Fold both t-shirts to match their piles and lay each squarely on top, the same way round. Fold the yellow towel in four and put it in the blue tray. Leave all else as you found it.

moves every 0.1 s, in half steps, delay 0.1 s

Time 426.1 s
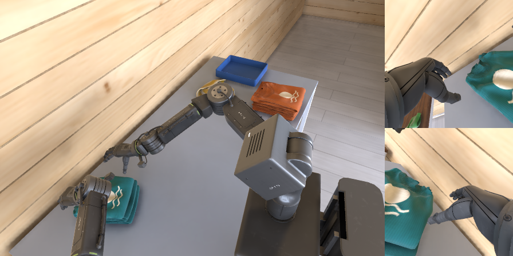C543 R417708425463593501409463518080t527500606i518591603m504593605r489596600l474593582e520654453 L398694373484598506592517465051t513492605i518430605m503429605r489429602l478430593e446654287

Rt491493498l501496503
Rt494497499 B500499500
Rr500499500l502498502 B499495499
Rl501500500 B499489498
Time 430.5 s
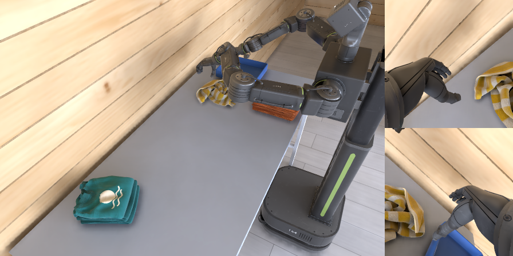C543 R537708610464593508414463535081t512489603i518589604m504590605r489590602l476588585e644654619 L509694563485598509584517449051t513492605i518430605m503429605r489429602l478430593e540654470

hold
hold
hold
R502502487503506501500t500502501i500494502m500498500r500498500l500498501 L496508500499494498500t500498500i500503500m500502500r500502500
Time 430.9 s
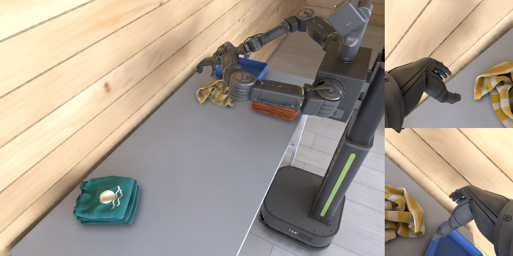C543 R538707611463593508414463535081t512489603i518589604m504590605r489590602l476588585e644654619 L509694563485598509584517449051t513492605i518430605m503429605r489429602l478430593e540653470

R504504479503512501500t500507502i500487502m500492500r500492500l500494503 L492516502500488496500t500493500i500508500m500508500r500508500l499502499
R504506470504516502500t500512501i500485501m500488500r500488500l500491504 L487526505499484494500t500489500i500511500m500512500r500512500l499506499
R503508468504518502500t500511501i500489500m500488500r500489500 L482530506499482494500t500497500i500502500m500501500r500506500
R502510467504520502500t500510500i500491500m500488500r500489500l501494503 L483534507499480494500t501486497i500507499m500503499r500505500l500506499
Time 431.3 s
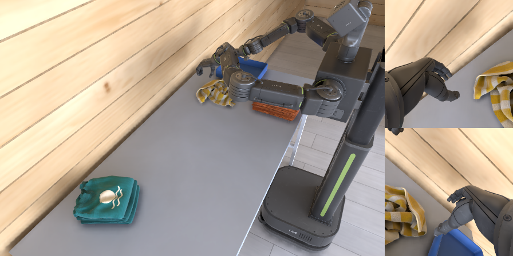C543 R538708608463592512416462539066t513499605i518575606m504580605r489580602l476581589e643655618 L507697564487599507587515454034t513485605i518438605m503438606r489438602l477435592e540655472

R502512467506524503500t500509500i500489500m500488500r500489500l501491502 L481538506499476494500t500497500i500503500m500503500l500499499
R502514467506524503500t500509500i500490500m500488500r500489500l500488502 L483540507499476494500t500499500i500501500m500501500l500502500
R501514469506526503500t500509500i500496500m500495500r500490500l500487501 L481542506498474492500t500490498i500506499m500504499
R500518472505526504500t500508500i500497500m500495500r500495500l500495500 L483544507498474492500t499500500i500500501m500502500
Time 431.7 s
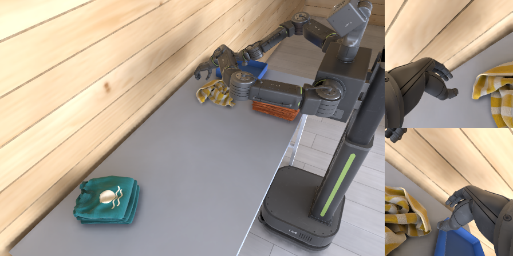C543 R538710603464591519423459548042t513510605i518563606m504566606r489567602l477569592e638657617 L504703565490599505593511465028t513480604i518441605m503438605r489440602l477437592e541658478

R498520473505526504500t500501499i500496499m500498499r500496500l500496500 L483544507498472492500t500494499i500503500m500503500
R498522476506528503500t501511498i500491498m500493499e447514473 L485546506498472492500t500506501i500497500
R497522479506528503500t500503500i500500499m500498500l500499500e446518471 L487546505498472492500t500504501i500499500e523520552
R496524481506528503500t500509499i500498500m500498500e447514468 L489548504498472492500e525520552
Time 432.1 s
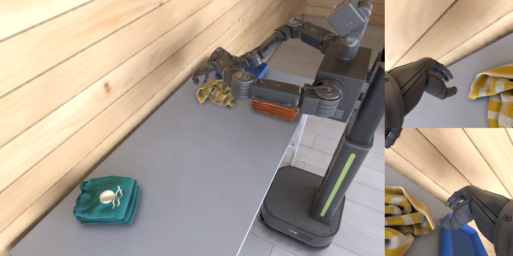C543 R538714600466590527432456558028t513518604i518557604m504561605r489562602l477564592e631660614 L501710567495600502598505480023t513477604i518442605m503442605r489441602l477439592e544662485

R497526483506528503500t500498500i500504501m500501500e441494462 L490548503498474492500e526524554
R498528485506528503500e426452443 L494548501497476495500
R498524489506528503500e416426426 L496546500498478497500m500499500
R499524494506526503500e419428420 L497546499499480498500
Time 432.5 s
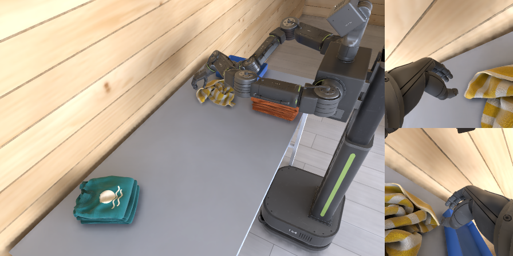C543 R537719597469588535442453567030t513518604i518561605m504561605r489562602l477564592e622659608 L500718567499600500600501494026t513480605i518442605m503442605r489441602l477439592e548665492

R500520500506524503500e429444421 L497546499500482500500
R499520503505522501500e448468438 L498546501500484500500
R497522506503518501500e461498456 L498544501500486500500
R496524509502514499500e472516472 L500542500500488500500
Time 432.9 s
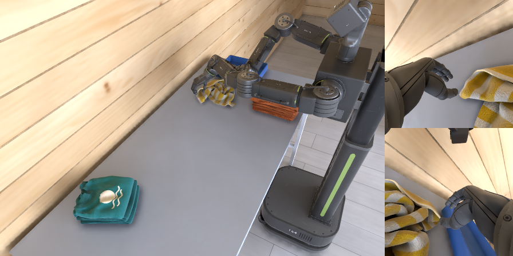C543 R537723597472587541452450572031t513518604i518561605m504561605r489562602l477564592e611649596 L499726568500600500600500504027t513480605i518442605m503441605r489441602l477439592e551670498

R495528512502512499500e480524481 L502538499501488502500
R494526513500510500500 L502536499501488502500
R494524513500510500500 L501532497501490502500
R496516509 L502522496
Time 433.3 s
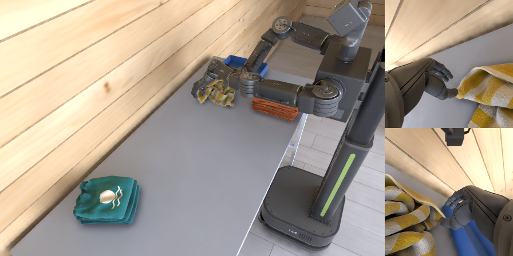C543 R536727600475587544457450575031t513517604i518561605m504561605r489562602l477564592e607651593 L498733568500600500599500511027t513480605i518442605m503441605r489441602l477439592e555674502

L502512496500496500500
hold
hold
hold
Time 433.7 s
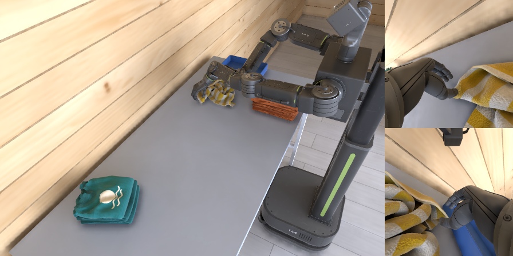C543 R535729601476587544459450576031t513517604i518561605m504561605r489562602l477564592e606654592 L498735568500600500599500513027t513480605i518442605m503441605r489441602l477439592e558676505

hold
R499504498 L504502495
R498510497 L504506495
R495516496 L502512496
R495516496 L502514496
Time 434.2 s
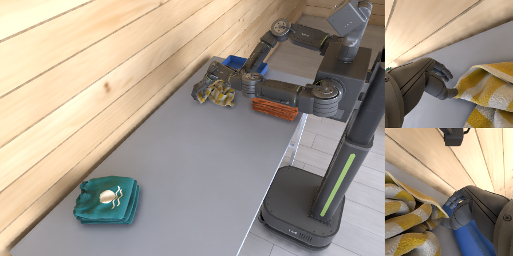C543 R535729601476587544459450576031t513517604i518561605m504561605r489562602l477564592e606654592 L498736568500600500599500513027t513480605i518442605m503441605r489441602l477439592e558676505

R496512500 L502516496
R496508505 L504518495
R493502508 L504518495501500497500
R493500511 L504518495
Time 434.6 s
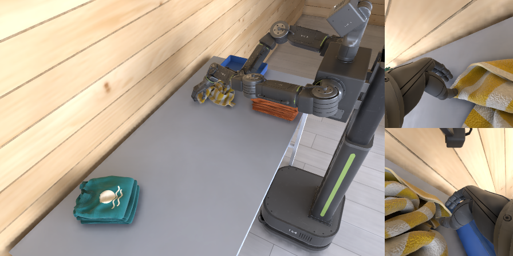C543 R534732601476587544459450576031t513517604i518561605m504561605r489562602l477564592e605657591 L498739568500600500599500513027t513480605i518442605m503441605r489441602l477439592e560678506

R492500514 L504516495
R493500516 L504514495
R495500512
L504512495
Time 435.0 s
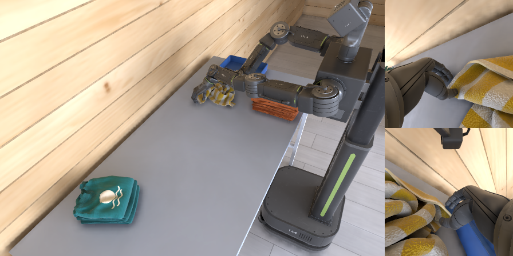C543 R533732603476587544459450576031t513517604i518561605m504561605r489562602l477564592e605658591 L498741568502600501599498513026t512480604i518442605m503441605r489441602l477439592e563679509

hold
Lt501501500
Lt501502500
hold
Lt501502501
Li500501500r500502500l500502500
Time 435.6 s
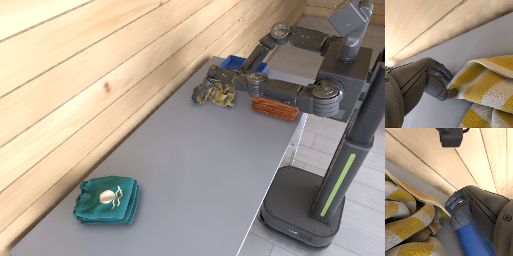C543 R532732604476587544459450576031t513517604i518561605m504561605r489562602l477564592e605658591 L499741568502600501599498513026t512480604i518442605m503441605r489441602l477439592e564680510

R499500498 Lt501497500i500503499m500501500r500506500l500506500
Lt501492499i500506499m500503500l500506500
Lt501491498m500503499r500504500
Lt501493499r500502500l500502500
Lt501496500m500501500r500502500l500502500
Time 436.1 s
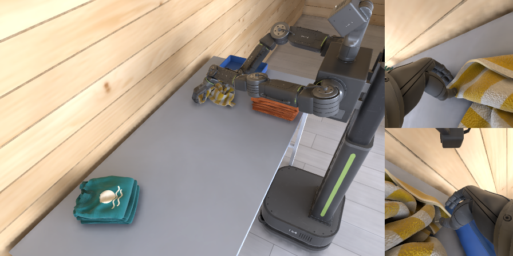C543 R532732604476587544459450576031t513517604i518561605m504561605r489562602l477564592e605658591 L499741568502600501599498513020t512477603i518447605m503443605r489446602l476444592e564680510

Lt501499500i500499500
Lt501500501r500502500
Rt500504500i500495500m500496500r500494500l500496500 L501508495t501493499i500503500m500502500l500501500
R497498499 L504508495t502482495i499509498m500505499
Ri500495500m500496500r500494500l500496500 L506508494t504472489i499515495m501508497r500501500l501501500
R498498501t500503500i500495500m500496500r500494500l500495500 L506508494t504475489i499513495m501508497r500502500l501503500
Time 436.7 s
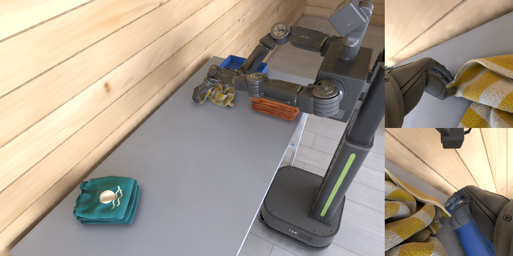C543 R532732604476587544459450576025t513520604i518558605m504558605r489557603l477561592e605658591 L499741568502600501599498513012t512472602i517450604m503446605r489449602l476447592e564680510

R498498501t500503500i500495500m500496500r500494500l500495500 Li500512495m500506498r500503500l500503500
Ri500495500m500496500r500494500l500495500 L509504495t503482491i500513495m500505499r500503500l500503500
Rt499503500i500495500m500496500r500494500l500495500 L511506496i500514495m500506499r500503500l500503500
R500500500t499503500i500495500m500496500r500494500l500494500 Lt503481491i499515495m500506498
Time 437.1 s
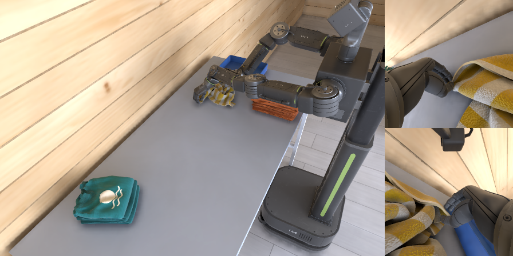C543 R532732604476587544459450576017t513523604i518552605m504554605r489550603l477555592e605658591 L499741568501600501599499513000t513463600i518451604m504450604r489452602l477450592e562680508

Rt500503500i500495500m500496500r500494499l500494500e502510503 L511506496i499516494m500507497r500502500l500503500
R499500503t500504500i500494500m500496500r500494499l500494500 Lt503480490i499517493m500508497r500503500
Rt500504500i500494499m500496500r500494500l500494500e505518509 Ll500502500
Rt500504500i500494499m500496500r500495500l500494500 L505506497
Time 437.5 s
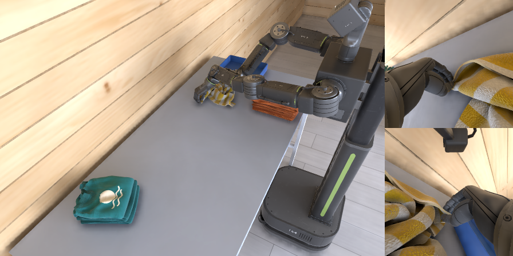C543 R532732604476587544459450576008t513527604i518546606m504549605r489543602l476548592e606659592 L500741568501600501599499513000t513462601i520451605m503450604r489455602l477453592e560679506

Rt500504500i500495498m500496500l501494500e509516511 Lt503480489i493515494m501510496r500501500l500502500
Rt500505500i500495499m500495500 Lr500501500
Rt500506500m500495500
Rt500507500m500495500 Li500517493r500501500
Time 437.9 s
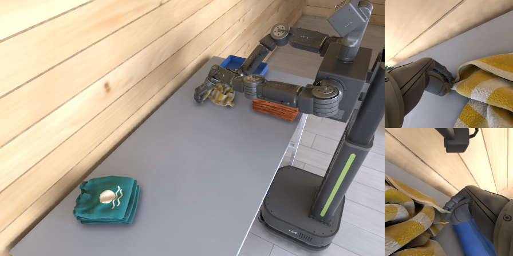C543 R532732605476587544459450576003t513528605i518543605m504545606r489538602l477541592e607661594 L500741569501600501599499513000t510461600i516453605m503450605r489456602l477455592e561679507

R499498498t500505499i499498499m500498499 Lr500502500
Rt501518494i498491496m500495497 Lm501511495l500501500
Rt503530487i497484493m501491495 Lt506480489i498517492
Rt505537481i497479490m501488494 Lt505479489
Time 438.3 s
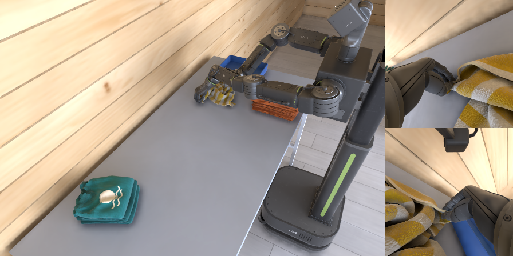C543 R531732605476587544459450576001t512530606i518543606m503543606r489538602l477540592e607661594 L500741568501600501599499513000t511461601i519454605m503450606r489457603l477456592e561679507

Lm501511495
Rt504536480
Rt504537480
Lm501512495
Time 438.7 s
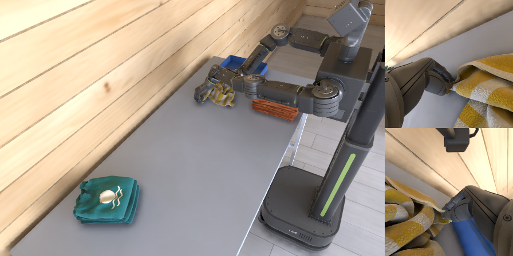C543 R531732605476587544459450576000t513531606i519542605m503541606r489538602l477540592e607661594 L500741569501600501599499513000t510461601i517453605m503450606r489457603l476457592e561679507

R500498500 L503506494
R502488499499498498500 L503496494500502500500
R502474499496496498500 L505482493498506501500i499518492r501502499
R502464499494492497500 L505470493499510503500l500501500
R504462500493490495500 L505460493499512503500
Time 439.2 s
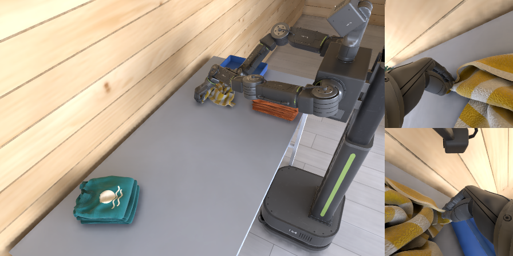C543 R531731605476587543458451576000t513531606i518542605m503542606r489538602l477540592e608660594 L500740569501600500599499512000t510461601i518453605m503450606r489457603l476457592e559679505

R505460501492488493500 L504452491501514502500t505478488r500502500
R505462501489488493500 L503452489500518500500
R504462502489488493500 L503452489500520500500m501512495e468468465
R504462502489486493500 L504454486500520500500
